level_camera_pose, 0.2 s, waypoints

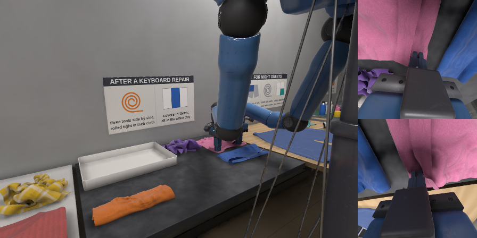R 343 374 1082, -1 100 1, -51 -1 86, 4. L 200 374 991, -1 100 1, 48 1 -88, 4. Base. Camera 388, -1 20 98, 100 4 0
R586593521499600501449499586004 L550593498499600501548501412004 B500500500

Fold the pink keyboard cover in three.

R586594521499600501449499586014 L550594497499600501548501412014
